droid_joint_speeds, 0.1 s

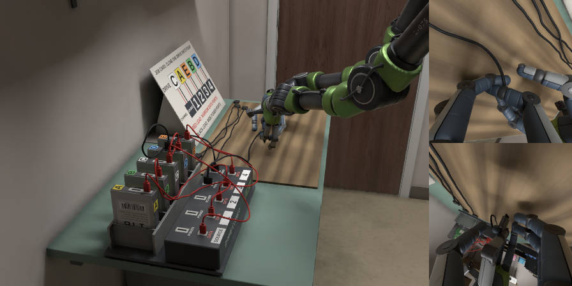R joints 35 14 57 82 -75 110, 543 -297 57, 20 73 -65, -87 -18 -46, 46, tips 0 -32 146, 12 31 147, -12 30 147. L joints -44 27 47 51 -19 118, 537 -275 50, 23 -31 -92, 39 -84 38, 0, tips 0 -15 128, 12 6 133, -12 -42 146. Torso joints 785. Base. Camera 304 1122 690, 25 -87 -43, -96 -27 -2

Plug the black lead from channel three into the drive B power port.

[0.10, -0.03, 0.22, -0.07, -0.12, 0.17, 0.64, 0.000, 0.000, 0.000, 0.000, 0.000, 0.000, 0.000, 0.000, 0.000, 0.00, 0.00, 0.00, 0.00, 0.00, 0.00, 1.00, 0.000, 0.000, 0.000, 0.000, 0.000, 0.000, 0.000, 0.000, 0.000, 0.000, 0.000, 0.000, 0.00]
